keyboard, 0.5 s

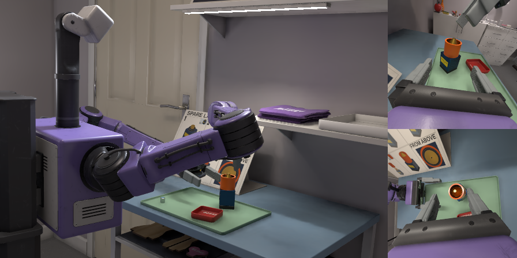R 124 331 1402, 15 80 58, 79 25 -55, 68. L 68 418 1483, 68 22 -70, -72 -1 -70, 94. Base. Camera 499, 1 16 99, 100 -5 0

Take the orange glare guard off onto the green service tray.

R> d5 f12 w15 k3 q8 l6 L> d10 f3 s6
